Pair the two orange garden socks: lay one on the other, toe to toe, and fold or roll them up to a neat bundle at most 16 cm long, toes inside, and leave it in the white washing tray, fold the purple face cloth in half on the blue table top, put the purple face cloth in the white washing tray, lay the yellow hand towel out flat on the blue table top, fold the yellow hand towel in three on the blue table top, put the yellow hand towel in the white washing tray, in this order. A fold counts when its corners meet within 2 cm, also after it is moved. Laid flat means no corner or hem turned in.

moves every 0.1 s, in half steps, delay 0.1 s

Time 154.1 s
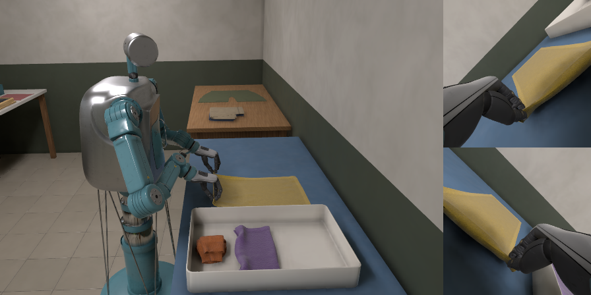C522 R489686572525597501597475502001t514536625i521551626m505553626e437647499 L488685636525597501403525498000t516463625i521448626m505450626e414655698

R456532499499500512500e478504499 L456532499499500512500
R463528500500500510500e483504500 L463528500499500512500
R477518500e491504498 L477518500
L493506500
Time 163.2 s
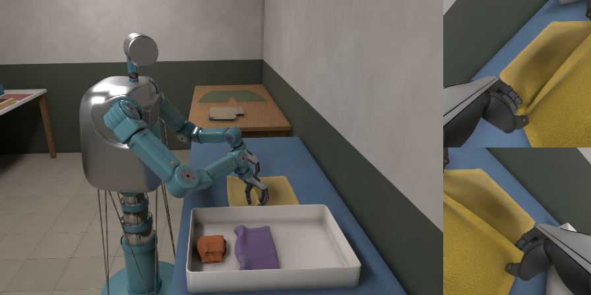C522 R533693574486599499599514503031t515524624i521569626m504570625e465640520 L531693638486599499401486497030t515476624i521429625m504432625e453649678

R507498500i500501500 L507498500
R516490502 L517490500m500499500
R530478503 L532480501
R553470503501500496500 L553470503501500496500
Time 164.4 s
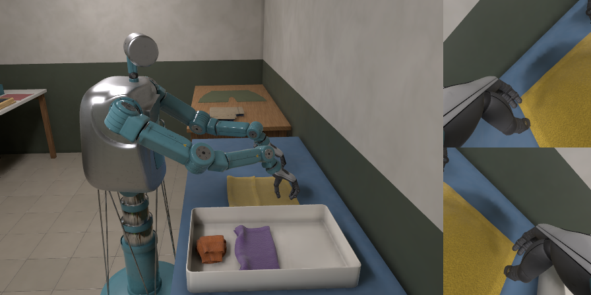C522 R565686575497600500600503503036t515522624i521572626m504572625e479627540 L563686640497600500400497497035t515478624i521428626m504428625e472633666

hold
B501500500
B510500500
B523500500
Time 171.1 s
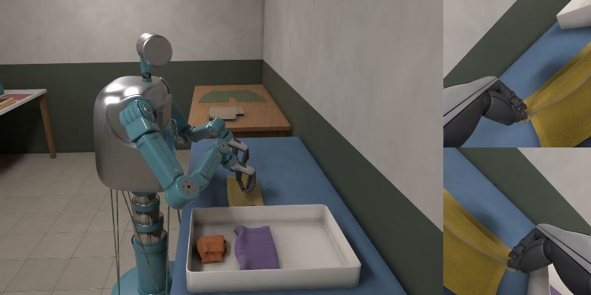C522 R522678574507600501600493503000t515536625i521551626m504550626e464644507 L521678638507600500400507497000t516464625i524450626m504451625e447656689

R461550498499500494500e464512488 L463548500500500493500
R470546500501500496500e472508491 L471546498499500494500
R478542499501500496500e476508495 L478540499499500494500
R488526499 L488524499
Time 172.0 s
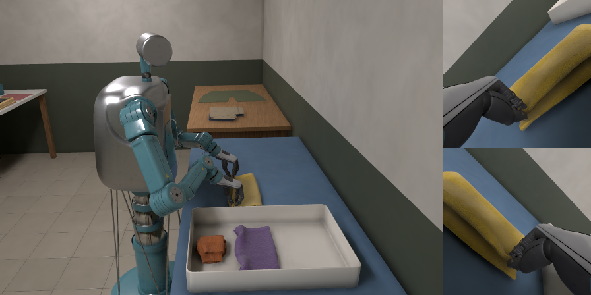C522 R512692573513599501599487503000t515536625i521551626m504550626e454648504 L511692637514599500401514497000t516464625i524450626m504451625e433657693

R494500501t500487499i500518501m500516500 L494502501t500513499i499481501m500481501
R493500500t500481499i499519499m500520500 L494500501t501519499i499475500m500478501
R493500500t500481500i499521499m500515500 L494500501t501519500i499477499m500485500
R493500500t500490500i499512499m500511500 L493500500t500510500m500490500
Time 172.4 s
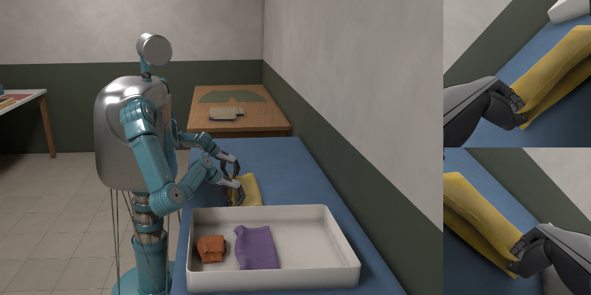C522 R511692573513599501599487503024t515527624i522565626m504565626e453648504 L510692638514599500401514497023t515473625i522436627m504434626e432657693

R493500500t500497500i500505500 L493500500i499496499
R493500500 L493498500
R483494500 L483494500
R476486502 L475486496
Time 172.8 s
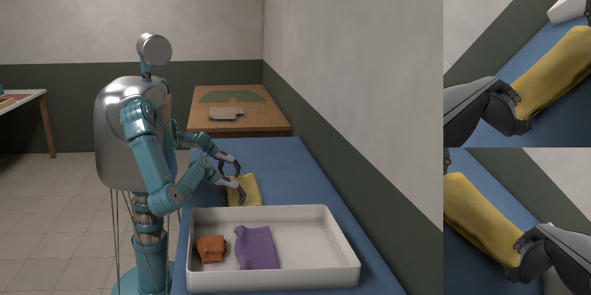C522 R510692573513599501599487503044t515517624i521576626m504576626e453648503 L508692637514599500401514497044t515483625i521424625m504424626e431657693

R496474519 L497474480502502501500
R524464538499502502500 L530464463500502503500t500499500e551508466
R541474546499504504500 L548474456499502504500
R540490543 L546488459499502504500
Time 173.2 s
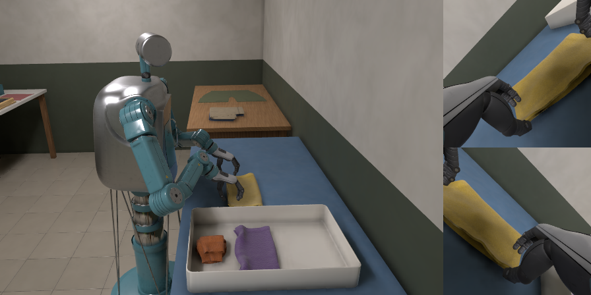C522 R510686579513599500599487502044t515517624i521576626m504576626e457650510 L510686632513599500401513498044t515483625i521424625m504424626e437659687

R524498525 L526496472500502503500
R508498509500500500500
hold
hold
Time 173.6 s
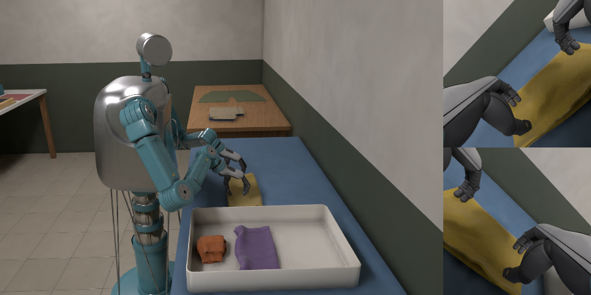C522 R515685583511599500599489501044t515517624i521576626m504576626e460651514 L514685628511599500401511499044t515483625i521424625m504424626e441659683

R487512500501500498500 L488512503500500497500
R474524501 L475524504
R473532502500500497500e482506494 L473532502500500497500
R482534501500500497500 L480534503500500497500
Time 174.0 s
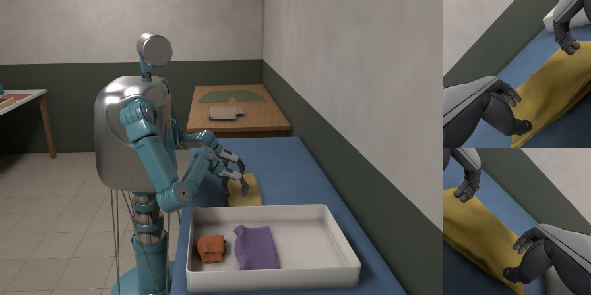C522 R512688583512599500599488501044t515517624i521576626m504576626e457652514 L512688628512599500401512499044t515483625i521424625m504424626e438660685

R490534500 L492536501
R496530499 L497530500
R500518500 L498516499
hold
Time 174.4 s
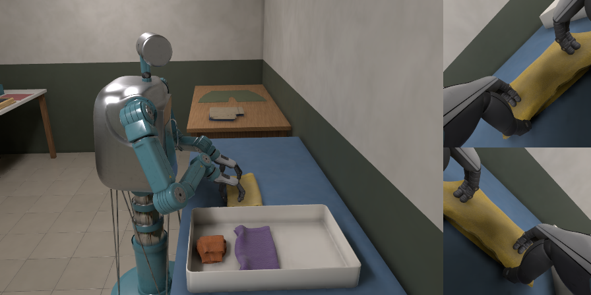C522 R510695583513599500599487501044t515517624i521576626m504576625e455653513 L509695628513599500401513499043t515482624i521424625m504424626e434660686

R500506500500500500500 L500506500m501499500
Lt500501500
hold
Rt500504500i500497500m500497500 Lt500497500i500502501m500503500
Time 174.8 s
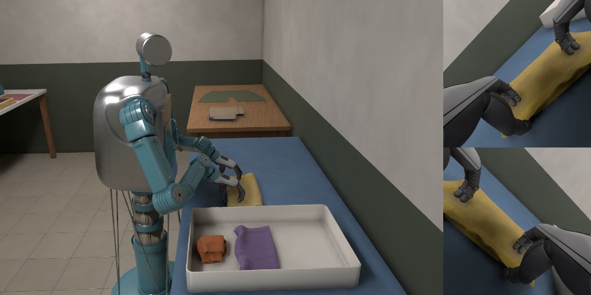C522 R510695584514599500599486501044t515517624i521576626m504576625e454653513 L509695628514599500401514499044t515482624i521423625m504424625e434660686

R503506500t500506500i500494500m500495500 L503506500t500495500i500504500m500505500
R506506499m500495500 L506506499i500505500
R507506500t500505500i500494500m500495500 L507506500t500495500i500506500m500505500
R506506499t500504500i500494500m500495500 L507506500t500496500m500505500
R506506499t500504500i500494500m500495500 Lt500496500i500505500m500505500
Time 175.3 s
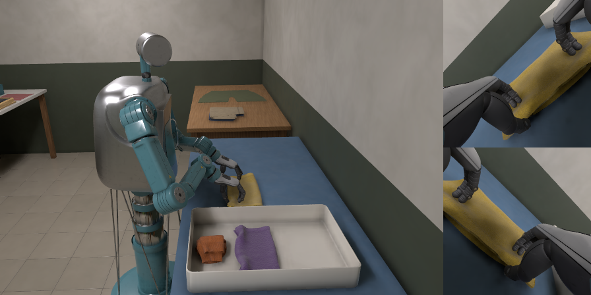C522 R511695584514599500599486501034t515522624i521571626m504572625e455653514 L510695628514599500401514499036t515478624i521428625m504428625e434660686

R506506499t500504500i500493500m500495500 L504506501t500496500i500506500m500505500
R506506499t500505500i500493499m500495500 L507506500t500495500i500506500m500505500
R506506499t500505500i500492499m500495500 L507506500t499495500i500506500m500505500
R506508499t500505500i500493499m500495500 L504506501t499494499i500506499m500505500
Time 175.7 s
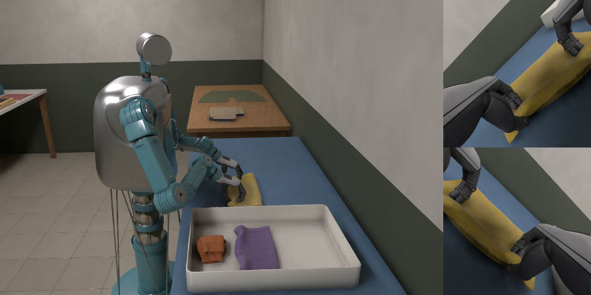C522 R512695584515599500599485501025t515526625i521565626m504567625e456652514 L512695628514599500401514499026t516475625i521433626m504433625e435660685

R504508501t500506499i500494499m500495500 L504508501t500494499i500507499m500505500
R504508501t500506499i500494499m500496500 L507508500t500494500i500506500m500505500
R506508499t500507500i500499500m500496501 Lm500505500
Rt500504499i500498499m501500500 L504508501t500499499i500500499m500505500
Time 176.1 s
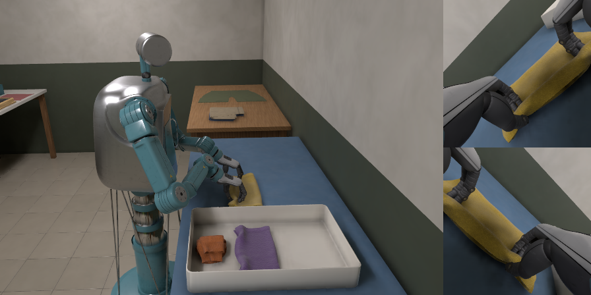C522 R514695584515599500599485501018t515528625i521560626m504562625e456652514 L513694628514599500401514499018t515472625i521439626m504439625e436660685

R503508500t500511497i500494498m500498499 L504508501t500499499i500499499m500505500
Rt501517495i499489497m500495499 L504508501m500503500
Rt501519495i499488497m500494499 Lt501488498i500504500m500501499
Rt501517495 Lt501482496i500508498m500502498
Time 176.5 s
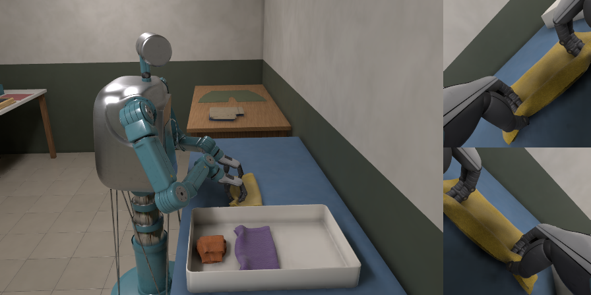C522 R514695584514599500599486501013t515531624i521558625m504560624e457652514 L514694628514599500401514499018t515474625i521440625m504442626e437660685

R500504500 L502504501t502479494i500510497m500504498
R506486499t501516495i499489496 L506486499
R510466500m500495499 L511466498
R513452502e524488501 L514452498e528494499
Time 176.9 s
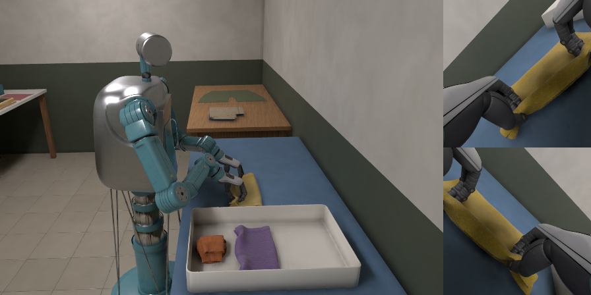C522 R515693584514599500599486501009t515534624i521557625m504558625e457652514 L514693628513599500401513499011t515467624i521441625m504442625e437660684

R513450502i500489496 L513450500
R510468503t502516495 L507468500
R503488502i500488496 L503488500i499510497
R500498500
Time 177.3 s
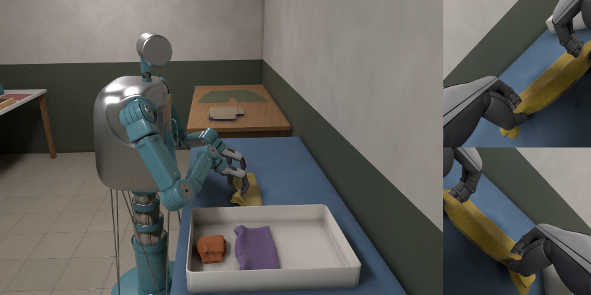C522 R517684584513599500599487501009t515534624i521557625m504557625e461650515 L517684628513599500401513499010t515467624i521441625m504442625e442659684

Rm501495498
Rt501517495
Lt502484495
Rm500495498
R508492499t501517494i498488496 L508490499501500498500m501505498
R526472499500500497500 L526472499501500496500
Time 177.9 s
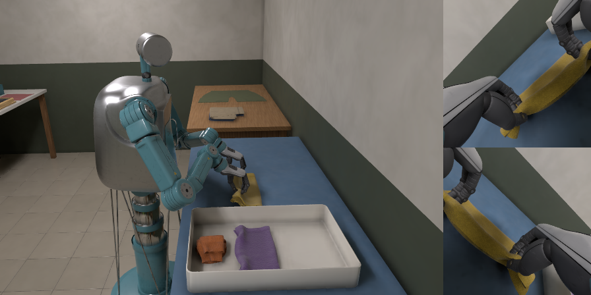C522 R517684584513599500599487501008t516534625i522557626m505557625e461650515 L517684628513599500401513499010t515467624i521442625m504442625e442659684

R544450498500498493500 L544450498500498493500
R561432496500498490500i499487495m500494498 L560434497499498492500
R571424496500500490500t501517494 L571424496500500490500
R577424498501500488500e550466510 L575422497501500488500
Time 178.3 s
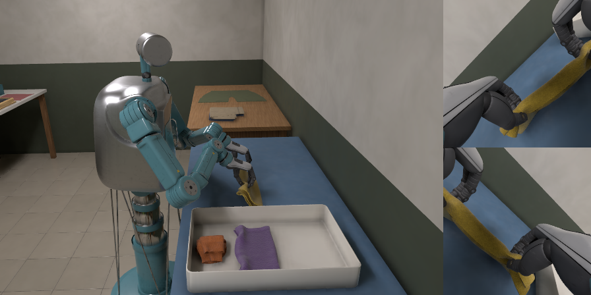C522 R526675584518598500598482502008t516534625i521557626m504557625e467647516 L526675627518598500402518498010t515467624i521442625m505442625e450657681

R581428499500500487500t501518494e548464509 L580426497500500487500
R584432498501500486500e546464512 L584434498501500486500
R588440499501500486500 L588440499501500486500
R594448501500500483500 L593448500500500483500e556462489
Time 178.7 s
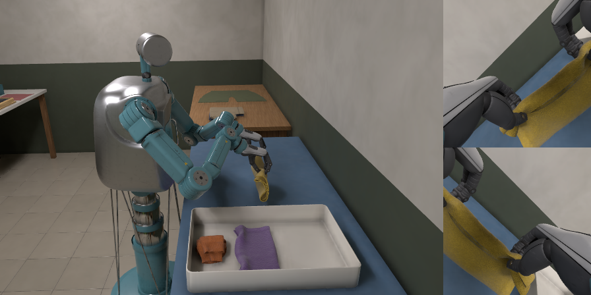C522 R544659583526596500596474502008t516534625i522557626m504557625e477640518 L543659627526596501404526498010t515467624i521442625m505442625e464651676

R597454501500500483500 L596454499499500482500e558450506
R599460502500500483500 L598460503499500482500i499511496e555450504
R600464503502498481500 L601464506500500483500e547456491
R600464503500498480500 L602466501500500483500e543458480
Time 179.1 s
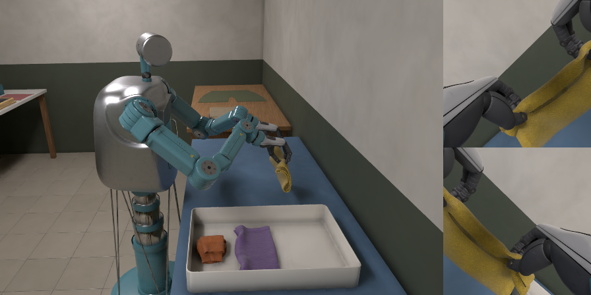C522 R565649583537593500593463502007t515534625i522557626m504557626e485633523 L564648627538593501407538498009t515466624i521441625m505442625e476642675

R594468501500500483500 L594466501500500483500
R579474502501500486500 L576472502499500484500
R553482503501500488500 L553482503500500487500
R524492501 L524492501
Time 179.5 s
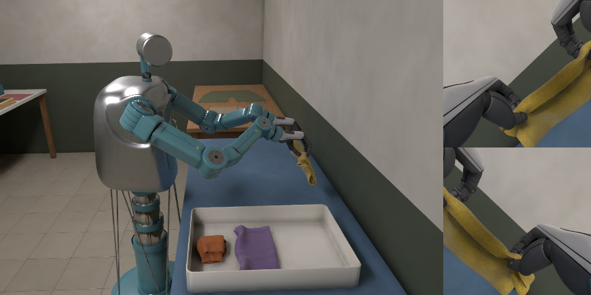C522 R585642584547588501588453502007t515535624i522557626m504557626e491626530 L584641627547588501412547498009t515466624i521442625m505442625e485633670

hold
R498500499
hold
hold
